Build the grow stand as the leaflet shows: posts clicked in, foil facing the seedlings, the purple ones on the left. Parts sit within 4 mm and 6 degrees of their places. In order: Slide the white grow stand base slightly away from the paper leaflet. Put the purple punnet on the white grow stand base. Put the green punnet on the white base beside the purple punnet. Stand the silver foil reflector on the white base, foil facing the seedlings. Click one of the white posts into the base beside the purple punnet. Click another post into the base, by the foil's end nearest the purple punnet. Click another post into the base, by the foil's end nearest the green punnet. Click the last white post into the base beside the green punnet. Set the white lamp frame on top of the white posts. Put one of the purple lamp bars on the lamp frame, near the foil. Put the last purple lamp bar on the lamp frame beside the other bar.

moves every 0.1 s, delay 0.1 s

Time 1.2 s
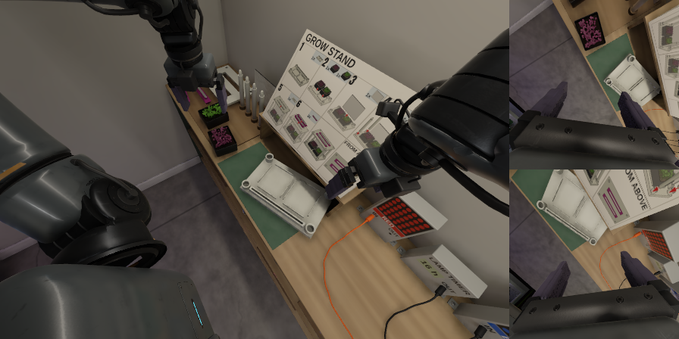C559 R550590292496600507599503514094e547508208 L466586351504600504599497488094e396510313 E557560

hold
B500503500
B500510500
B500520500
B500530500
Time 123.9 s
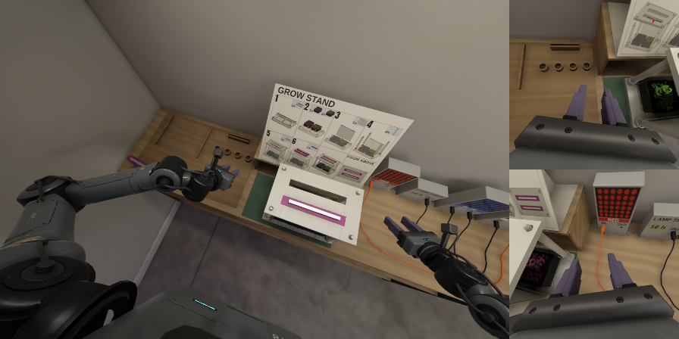C569 R626666265500571571600500499050e628571155 L477667314530578555587500452030e375612272 E520569

L461511512499481500500
L460511512500481500500
L459512511500481500500
L459512510500481500500
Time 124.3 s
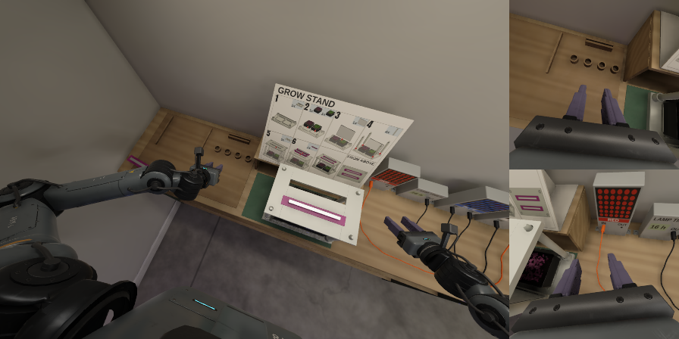C569 R626666265500571571600500499050e628571155 L459672320513578561598499479030e368606268 E520569

L458511510501481501500
L456512510501481501500
L456513509501481500500
L455513509501481500500
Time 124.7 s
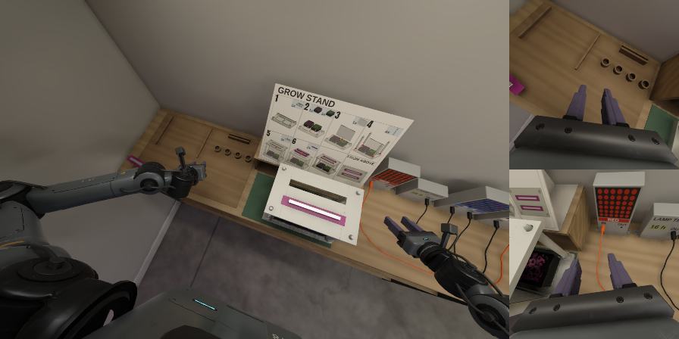C569 R626666265500571571600500499050e628571155 L439677324494578563600500509030e364600265 E520569

L454513508501482500500
L453514508501482501500
L453514507502481501500
L452515506502481501500
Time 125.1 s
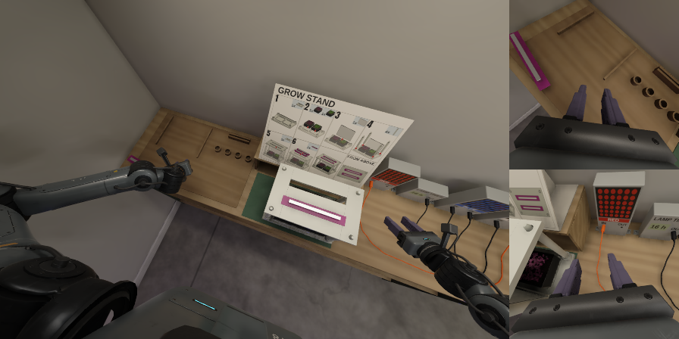C569 R626666265500571571600500499050e628571155 L419683328476576560593500537030e361597263 E520569

L450515507502481501500
L450515507502481501500
L451516505501482502500
L450516505501482502500
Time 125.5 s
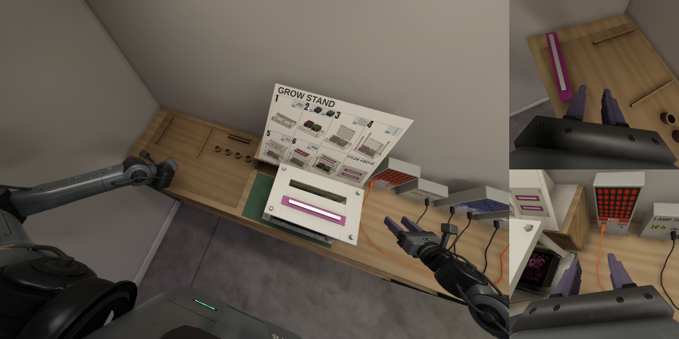C569 R626666265500571571600500499050e628571155 L396690331458574553578500562030e361598261 E520569

L450515505502481502500
L451515504502481502500
L454515502501482502500
L462511502501486501500
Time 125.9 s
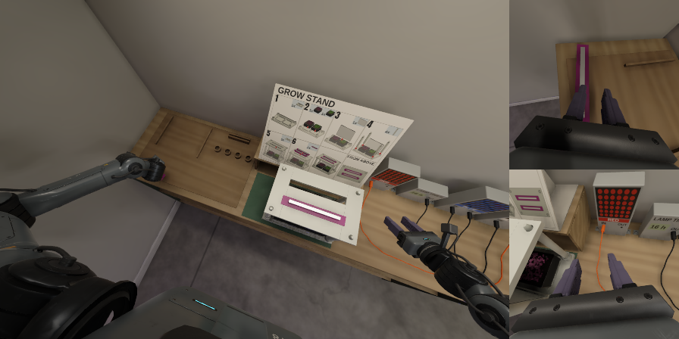C569 R626666265500571571600500499050e628571155 L374697333443572540557500582030e362602259 E520569

L473507501501490501500
L486503500500494501500
L497501500
hold
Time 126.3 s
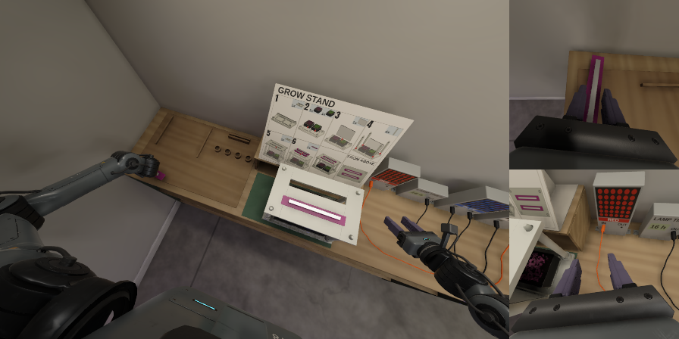C569 R626666265500571571600500499050e628571155 L367699333439571534549500587030e363605259 E520569

hold
L495507503500499500500
L491514504
L492516503500499500500
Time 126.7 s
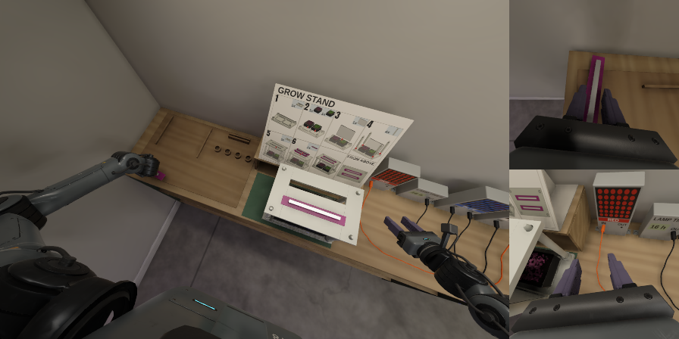C569 R626666265500571571600500499050e628571155 L364702334438571534548500588030e364606260 E520569

L495514502
L499508501501499500500
hold
L500500500500500500500
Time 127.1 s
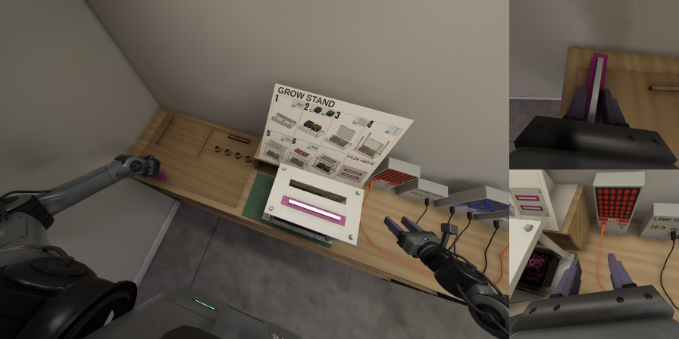C569 R626666265500571571600500499050e628571155 L363706335438571533547500588030e365608260 E520569

L500499500500500500470
hold
hold
hold
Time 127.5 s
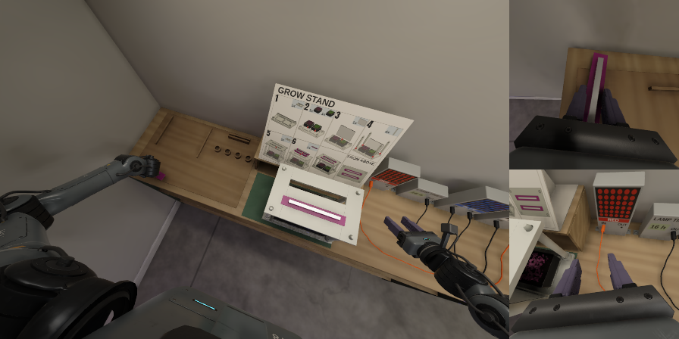C569 R626666265500571571600500499050e628571155 L363706335438571533547500588030e365608260 E520569

hold
hold
hold
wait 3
L503491500500502500500
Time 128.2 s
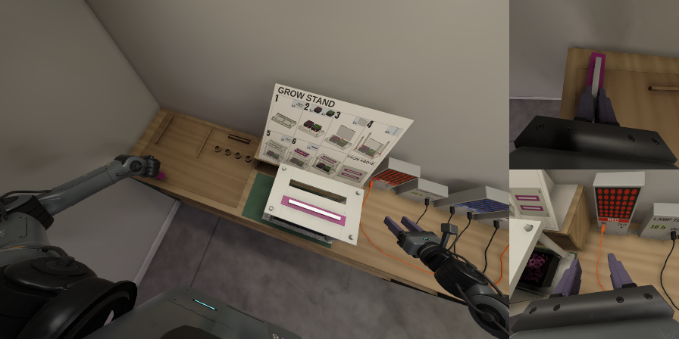C569 R626666265500571571600500499050e628571155 L363706335438571533547500588011e365608260 E520569

L508483501500504500500
L519479502500509500500
L532478502500514500500
L540478502500517501500
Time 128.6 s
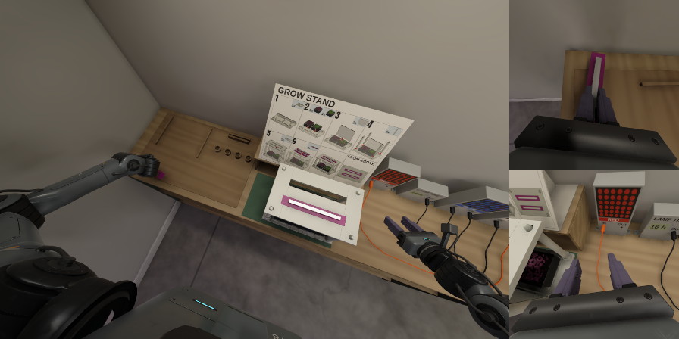C569 R626666265500571571600500499050e628571155 L370699335442571540556500583011e362601260 E520569

L543478502500518500500
L545478501500519500500
L545477500500519500500
L546477500500519500500
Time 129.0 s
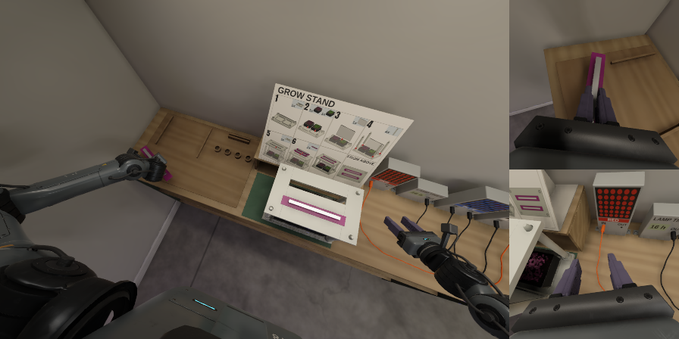C569 R626666265500571571600500499050e628571155 L389689335455570555577500564011e360594262 E520569

L546477500500519500500
L545478499500518500500
L545478498500519500500
L544479497500519500500
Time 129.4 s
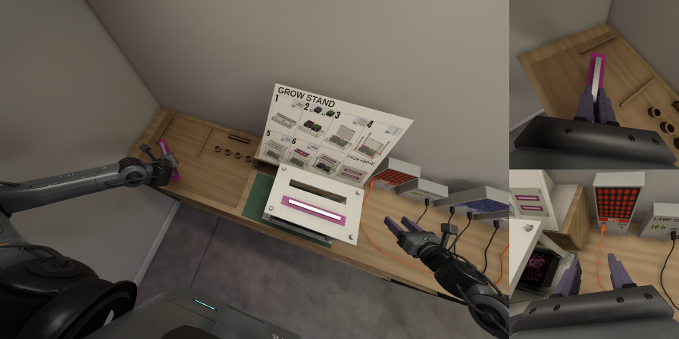C569 R626666265500571571600500499050e628571155 L410679335472571565592500539011e359589264 E520569

L543480496500519499500
L543481496500519499500
L542481495500519500500
L542482494500519500500
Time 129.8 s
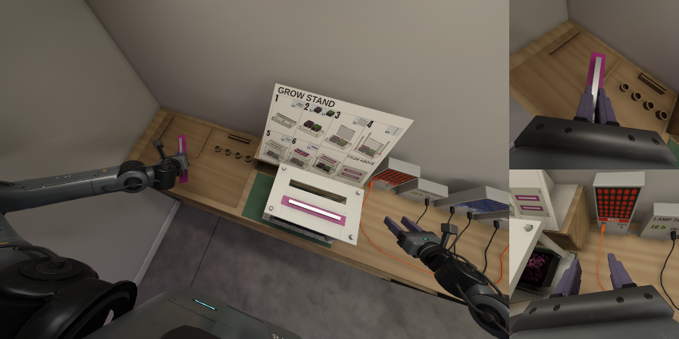C569 R626666265500571571600500499050e628571155 L429670333492571570599500511011e359588265 E520569

L541484492500518500500
L540485492500518499500
L539486491500519499500
L538486490500519500500
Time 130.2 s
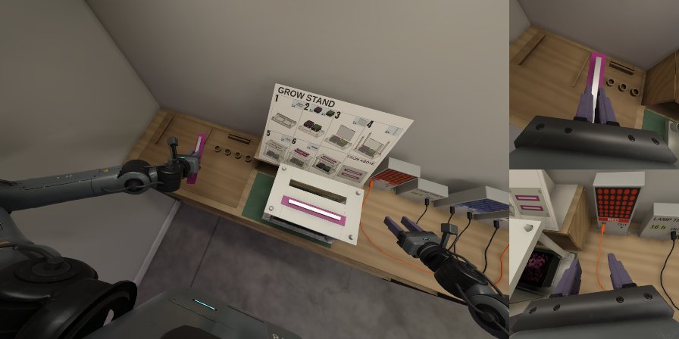C569 R626666265500571571600500499050e628571155 L448663329513571569598500482011e361590267 E520569

L538486488500519500500
L537486487500519500500
L536487486500519500500
L536488485500518500500
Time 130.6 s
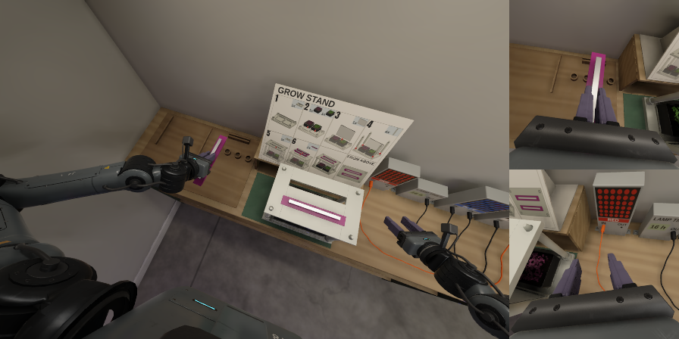C569 R626666265500571571600500499050e628571155 L464657323533571563589500454011e363594269 E520569

L536487484500518500500
L536487483500519499500
L536488483500519499500
L538489483500519500500
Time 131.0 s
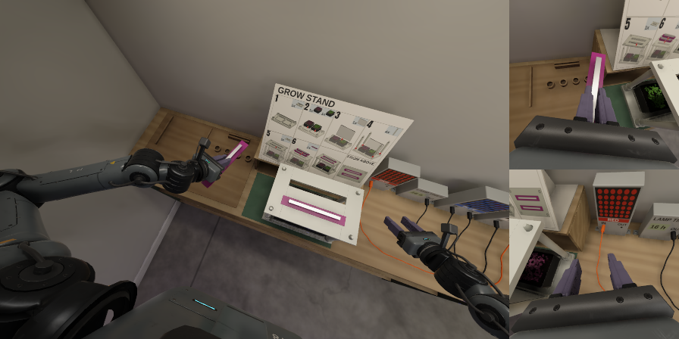C569 R626666265500571571600500499050e628571155 L481651316550570551572500430011e369600274 E520569

L540490484500519500500
L542491485500518500500
L543492485500518500500
L545494486500519500500
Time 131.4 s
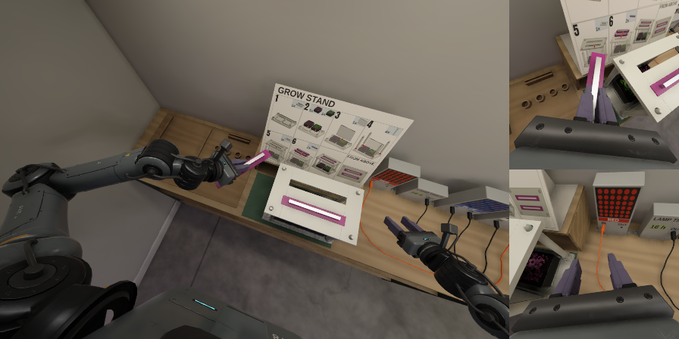C569 R626666265500571571600500499050e628571155 L499647308562570535549500413011e382609283 E520569

L546496486499519500500
L547497486499519500500
L547499486500519500500
L547501486500518500500
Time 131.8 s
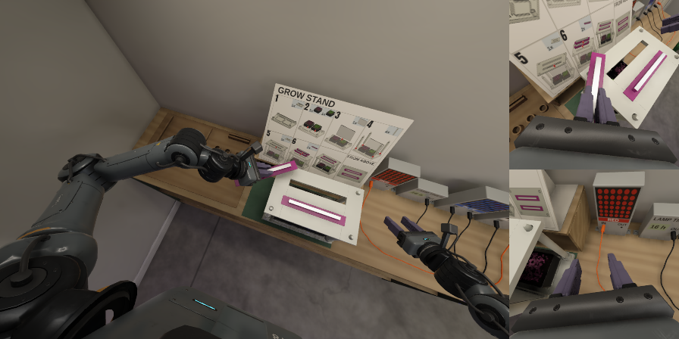C569 R626666265501571571600500499050e628571155 L520645302569571515521500402011e402615292 E520569

L548502486500518500500
L548503485500519500500
L547505485500519499500
L546506485500518499500
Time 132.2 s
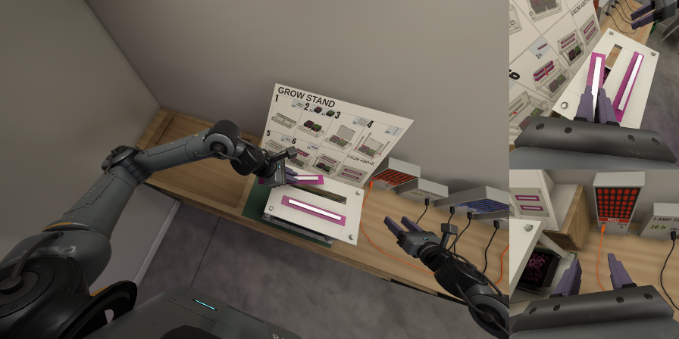C569 R626666265501571571600500499050e628571155 L541647295570571494492500400011e424617298 E520569

L545507485500517500500
L537506488500514500500
L526505491500510500500
L513503495501505500500
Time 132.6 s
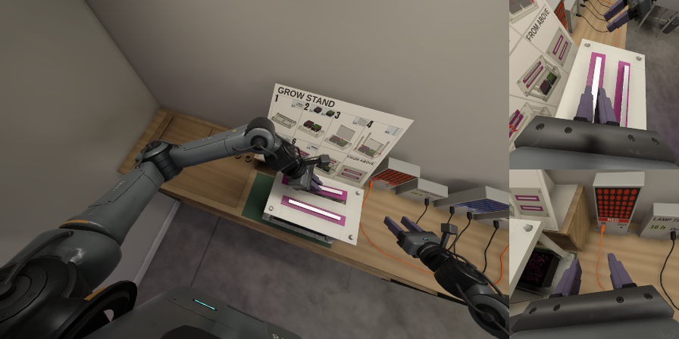C569 R626666265501571571600500499050e628571155 L559650289567571477468499405011e442614299 E520569

hold
L499500501500500500500
hold
hold
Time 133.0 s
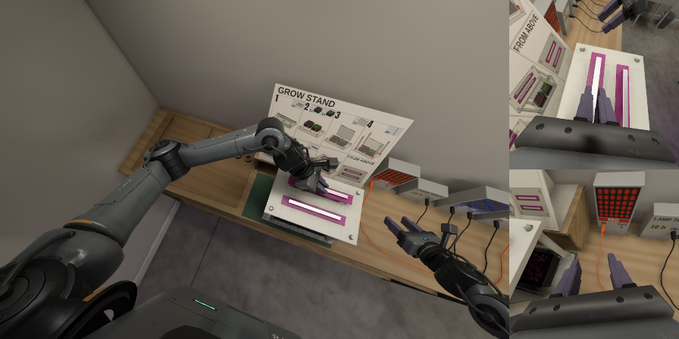C569 R626666265500571571600500499050e628571155 L561651288566571475465500406011e443614299 E520569

L500507500
L500514500
L500515500
L500512500500500500515
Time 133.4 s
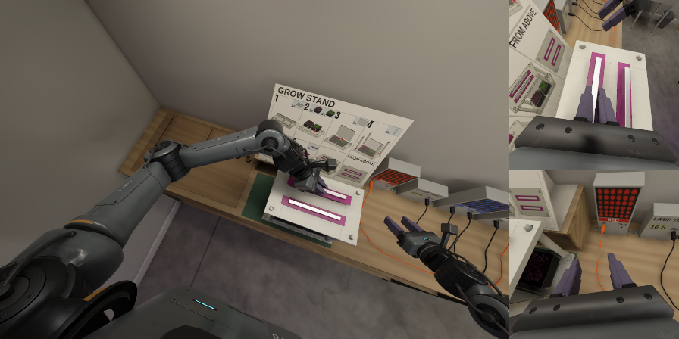C569 R626666265500571571600500499050e628571155 L561655288566571475465500406011e443616298 E520569

L500507500
hold
hold
hold
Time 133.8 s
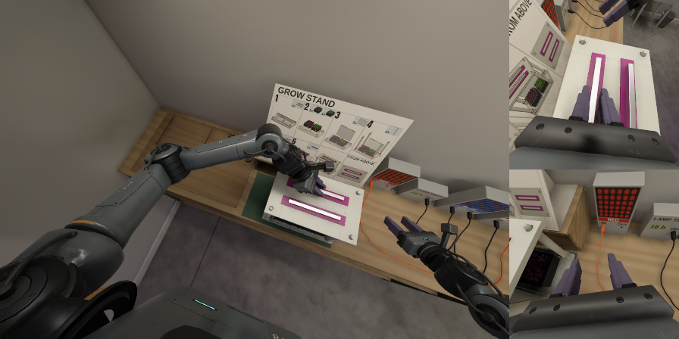C569 R626666265500571571600500499050e628571155 L561657288566571475465500406026e442616298 E520569

hold
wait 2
L495491502
L489481504500500500534
L479474508
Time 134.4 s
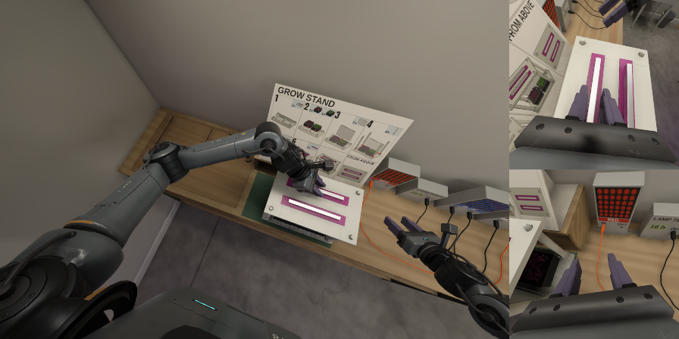C569 R626666265500571571600500499050e628571155 L559653289566571475465500406026e440615299 E520569

L470471511
L464470513
L464470513e471489506
L469474511
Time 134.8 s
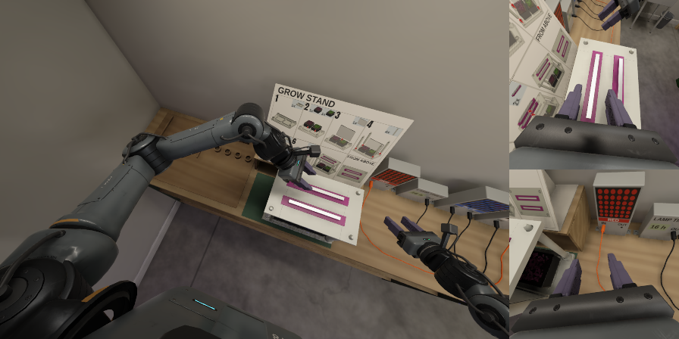C569 R626666265500571571600500499050e628571155 L544640295566571476465500406059e428610303 E520569

L478481508e481487505
L489490504e489489504
L496498501
hold
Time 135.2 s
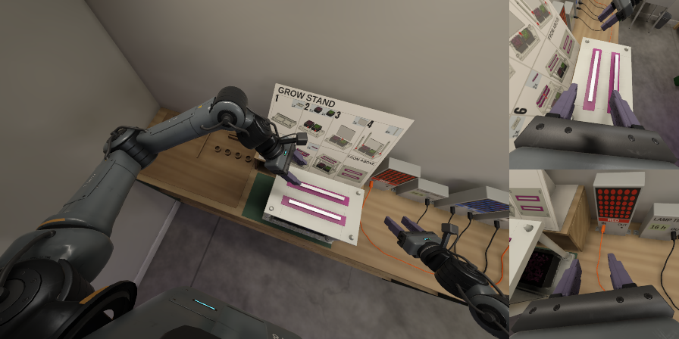C569 R626666265500571571600500499050e628571155 L538634297566571475465500406060e423606304 E520569

hold
hold
hold
hold
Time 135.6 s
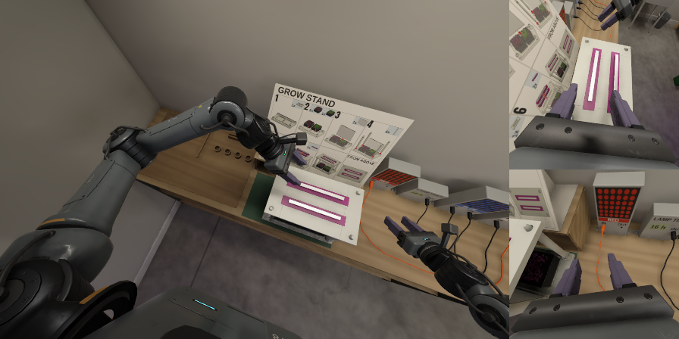C569 R626666265500571571600500499050e628571155 L538634297566571475465500406060e422606304 E520569

hold
hold
hold
hold
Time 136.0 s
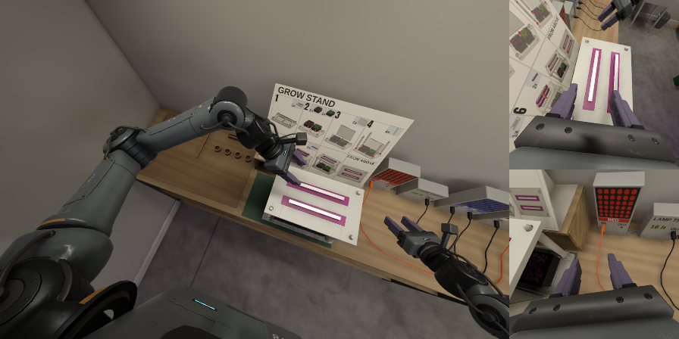C569 R626666265500571571600500499050e628571155 L538634297566571475465500406060e422606304 E520569

done
